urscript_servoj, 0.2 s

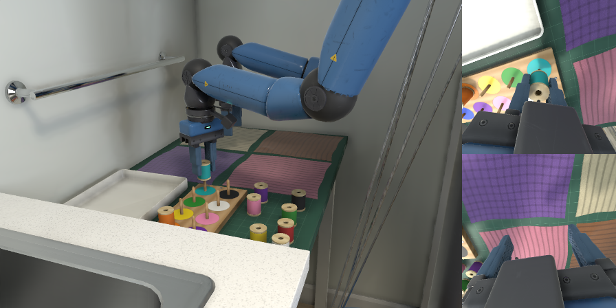R joints 1 9 98 0 -106 -1, 487 -226 112, 0 0 -100, 0 -100 0, 94. L joints -25 16 82 0 -98 -10, 492 21 79, 0 0 -100, -58 -82 0, 30. Torso joints 751. Base. Camera 180 846 437, 26 -90 -35, -96 -27 -3
servoj([0.0261, 0.1528, 1.7026, -0.0002, -1.8556, -0.0261]) # right
rq_move(0) # right
servoj([-0.4428, 0.2801, 1.4246, -0.0011, -1.7035, -0.1720]) # left
rq_move(172) # left
set_torso([0.751])
set_base([0.000, 0.000, 0.0000])

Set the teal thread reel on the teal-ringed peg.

servoj([-0.4427, 0.2784, 1.4104, -0.0011, -1.6867, -0.1720]) # left
rq_move(181) # left
set_base([0.000, 0.000, -0.0001])
